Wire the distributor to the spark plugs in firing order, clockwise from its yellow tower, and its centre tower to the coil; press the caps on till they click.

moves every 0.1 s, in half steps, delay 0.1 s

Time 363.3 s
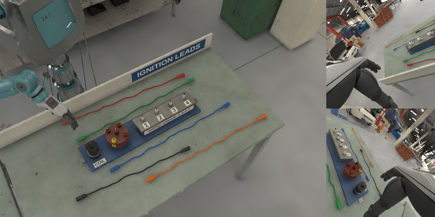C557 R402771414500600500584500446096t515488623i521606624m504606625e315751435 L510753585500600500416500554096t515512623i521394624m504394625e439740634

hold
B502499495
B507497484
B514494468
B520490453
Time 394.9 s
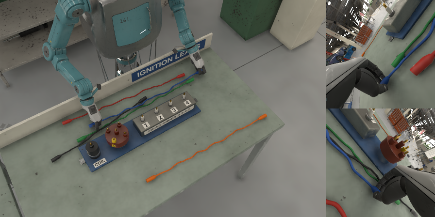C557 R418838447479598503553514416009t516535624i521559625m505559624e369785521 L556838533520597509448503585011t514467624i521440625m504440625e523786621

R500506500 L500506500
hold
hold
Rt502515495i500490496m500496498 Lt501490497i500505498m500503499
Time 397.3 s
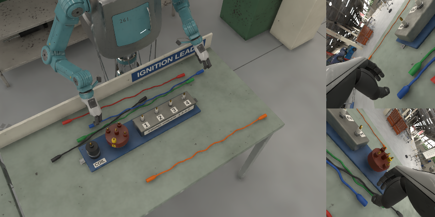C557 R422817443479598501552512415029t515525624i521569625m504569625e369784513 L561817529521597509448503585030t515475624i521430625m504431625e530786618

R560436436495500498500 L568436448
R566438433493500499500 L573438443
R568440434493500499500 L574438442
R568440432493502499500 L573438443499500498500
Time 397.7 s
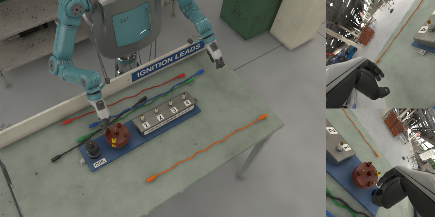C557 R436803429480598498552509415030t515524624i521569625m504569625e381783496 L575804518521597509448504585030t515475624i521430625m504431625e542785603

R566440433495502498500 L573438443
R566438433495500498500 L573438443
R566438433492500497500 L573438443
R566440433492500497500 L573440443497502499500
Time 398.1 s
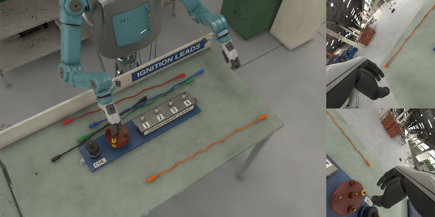C557 R449790415480598494551505414030t515524624i521569625m504569625e397777481 L591791506522597509448504585030t515475624i521430625m504431625e553778587

R568442432493500499500 L573442443
R568446432493500499500 L573444443498500496500
R570456429492500497500 L576454442498500496500
R572468428490502498500 L579466438
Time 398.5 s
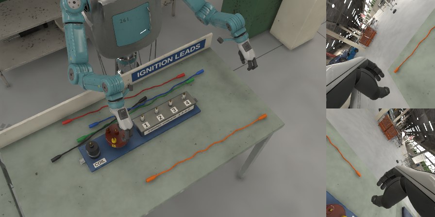C557 R464778400481598490551501414030t515524624i521569625m504569625e412767469 L607779494523597508448505586030t515475624i521430625m504431625e561768572

R574484427490502498500 L581482437
R572496428492500497500 L581496437
R562506435493500499500 L569506445
R551512449493500499500 L555512456498502496500
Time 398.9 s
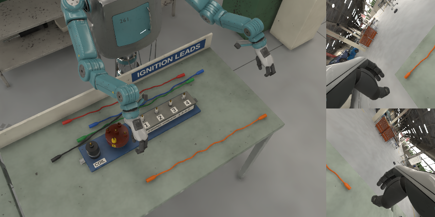C557 R479775385482597485550496413030t515524624i521570625m504569625e427753464 L624775481523597508449505586030t515475624i521430625m504431625e564753557

R533514467495500498500 L535514472
R518514482 L520514486
R507510492 L508510494
hold
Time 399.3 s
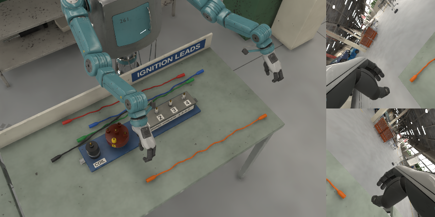C557 R485778378482597483550494413030t515524624i521570625m504569625e436743463 L630778476524597507449506586030t515475624i521430625m504431625e564743549

hold
hold
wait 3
R497502499
hold
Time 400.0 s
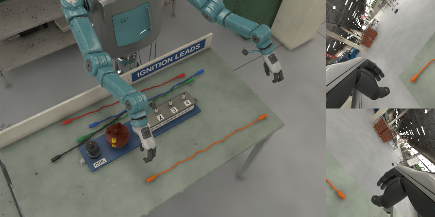C557 R485778378482597482550493414030t515524624i521570625m504569625e436742463 L630778475524597507449507586030t515475624i521430625m504431625e564743549

R500500500
hold
hold
R500504500 L500504500
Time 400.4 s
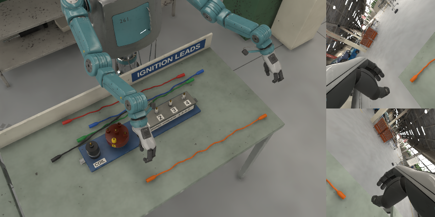C557 R485778378482597482550493413030t515524624i521570625m504569625e436743463 L630778475524597507449507586030t515475624i521430625m504431625e564743549

R500514500e500516500 L499512498e500514500
R500526500e502534499 L499526498e502532499
R500540500e501550497 L500540500e504548498
R502548499e501556497 L502548499e503554501
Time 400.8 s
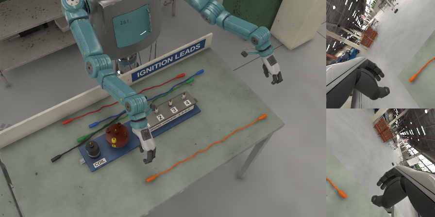C557 R485782378482597482550493414030t515524624i521570625m504569625e436746463 L630782475524597507449507586030t515475624i521430625m504431625e564746549

R499554498e501558497 L502554499e503556501
R500548500e500556496 L500548500e504554500
R500544500e500554496 L500542500e504552500
R500538500e500552496 L500538500e504550498
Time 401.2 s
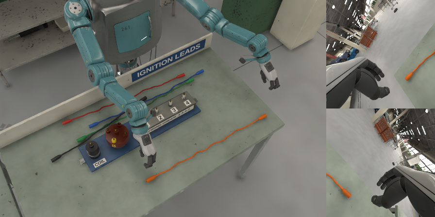C557 R485792378482597482550493414030t515524624i521570625m504569625e436758462 L630792475524597507449507586030t515475624i521430625m504431625e565758549

R500540500e500552496 L500540500e504550498
R499540498e499550494 L499540498e506550499
R499538498e499550494 L500538500e506550499
R500536500e501550493 L500536500e506550499
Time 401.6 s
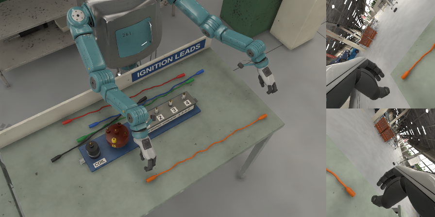C557 R485801378482597482550493413030t515524624i521570625m504569625e436769462 L630801475524597507449507586030t515475624i521430625m504431625e565769549

R501538502e502552495 L500538500e506550499
R500540500e502552495 L500540500e506550499
R500540500e502552495 L500540500e506550499
R500538500e501552493 L501538502e506550499
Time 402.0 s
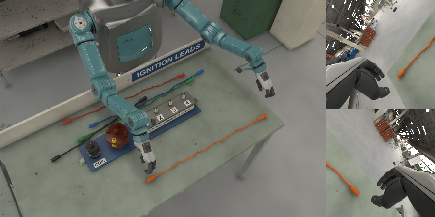C557 R485809378482597482550493414030t515524624i521570625m504569625e436780461 L630809475524597507450507586030t515475624i521430625m504431625e566779549

R500538500e499552494 L500536500e506550499
R500536500e501552493 L500536500e506550499
R500536500e501552493 L500536500e508550498
R500530500e500552491 L500530500e509550500
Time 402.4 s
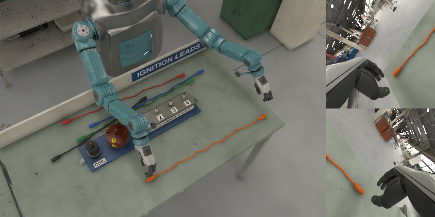C557 R485817378482597482550493414030t515524624i521570625m504569625e436791460 L630817475524597507449507586030t515475624i521430625m504431625e568790549

R498518501e500542491 L500518500e508540498
hold
hold
R501500502 L499500503
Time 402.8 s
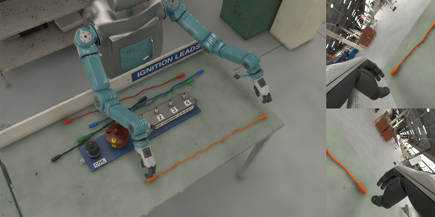C557 R485820378482597482550493414030t515524624i521570625m504569625e436800458 L630820475524597507449507586030t515475624i521430625m504431625e569798549

R501508502 L498508501
R502510499e502512499 L500512500e503512501
R499510498e501514497 L500510500e502514499
R500510500e501514497 L500510500e502514499
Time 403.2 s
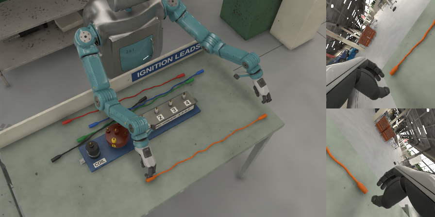C557 R485821378482597482550493414030t515524624i521570625m504569625e436800458 L630821476524597507449507586030t515475624i521430625m504431625e569799549

R500508500e499512498 L499508498e502510499
R500510500e500514500 L500510500e503512501
R500512500e500514500 L502510499e502512499
R500510500e500514500 L500510500e502512499
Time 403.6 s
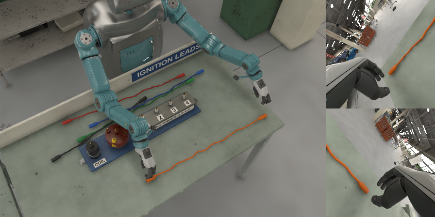C557 R485823378482597482550493414030t515524624i521570625m504569625e436803458 L630823475524597507449507586030t515475624i521430625m504431625e570802549

R500508500e500512500 L500510500e500512500
R500508500e500510500 L500510500e500512500
R500508500e500510500 L500508500e500510500
Re500508500 Le501508502
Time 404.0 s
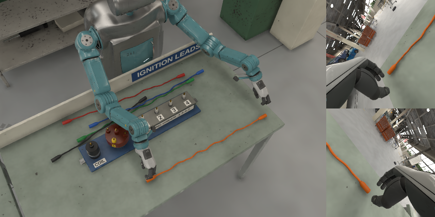C557 R485825378482597482550493414030t515524624i521570625m504569625e436805457 L630825475524597507449507586030t515475624i521430625m504431625e570804549

R500504500 L500504500
hold
hold
hold
R505506497 L503504492
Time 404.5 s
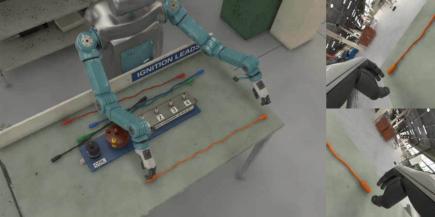C557 R485826378482597482550493414030t515524624i521570625m504569625e436806457 L630826475524597507449507586030t515475624i521430625m504431625e570805549

R510514493500502500500e499496494 L507508481
R515522490e498492492 L514512464497500499500
R519532489500502500500e505492496 L519518451
R523538491e514494502 L518524445
